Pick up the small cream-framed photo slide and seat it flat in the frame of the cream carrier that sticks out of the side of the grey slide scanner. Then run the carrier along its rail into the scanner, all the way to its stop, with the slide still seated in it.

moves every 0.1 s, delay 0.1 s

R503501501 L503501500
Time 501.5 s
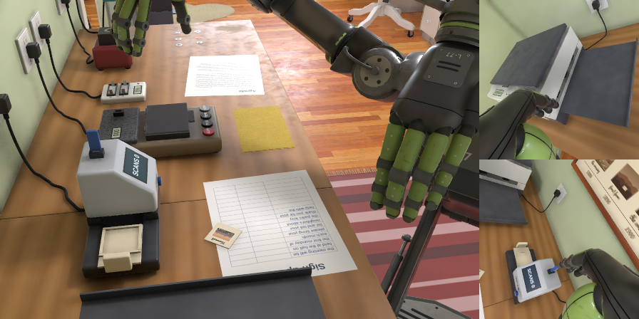C535 R468567434499600500438499421096t515488623i521606624m504606625r487607622l472604602e519565503 L544576350500600500560501580096t515512623i521394624m504394625r487393622l472396602e628544330

Rm500498500
Ri498500500m500481499r500489501l500498501
Ri496500500m500456485r500458494l502476507 L503501501
Ri495500500m502445462r502437467l506446496
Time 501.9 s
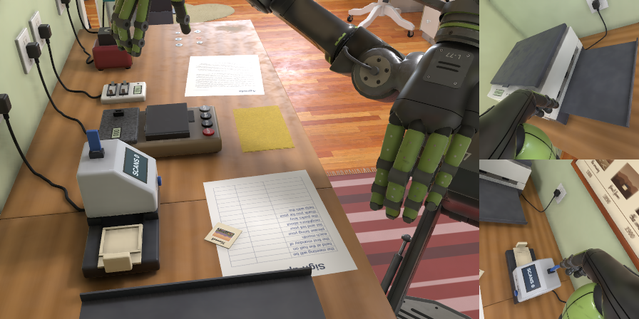C535 R468567434500600499439499421096t515488623i520606624m504594625r487600622l472602603e519565503 L544576350500600500560500580096t515512623i521394624m504394625r487393622l472396602e628544330

Rm502459456r503449447l507439468
Ri498500500m502482469r502476457l505461455
Rl501489465
Rm500499494r500500496l500501484
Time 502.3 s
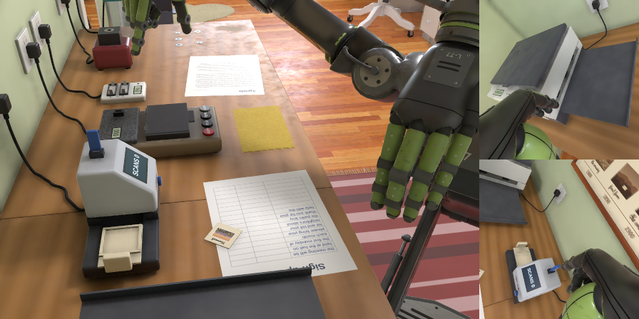C535 R468567434500600499439499421071t515488623i516605624m506544580r490539572l479538570e519565503 L544576350500600500560500580096t515512623i521394624m504394625r487393622l472396602e628544330

R503501500t500501500i500499500m500500495r500501495
R508506494t500512501i500489501l501500497
R516514484500499500500t500514501i500488501
R522523476500498500500t500513499i499485495
